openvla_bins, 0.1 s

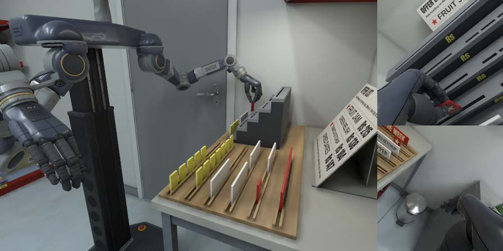R -251 90 429, 3 96 29, 88 11 -46, 96, tips 15 -12 123, 21 106 124, 4 106 125, -13 107 122, -28 104 102. L 337 -133 1139, 10 96 25, -87 -4 49, 1, tips 15 -38 124, 24 -53 125, 6 -55 125, -10 -43 56, -22 -42 51. Base. Camera 378, -3 -96 -29

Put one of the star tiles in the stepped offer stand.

128 128 128 128 128 128 255 128 128 128 128 128 128 128 128 128 128 128 128 128 128 128 138 123 144 128 128 128 0 128 128 128 128 128 128 128 128 128 128 128 128 128 128 128 128 128 128
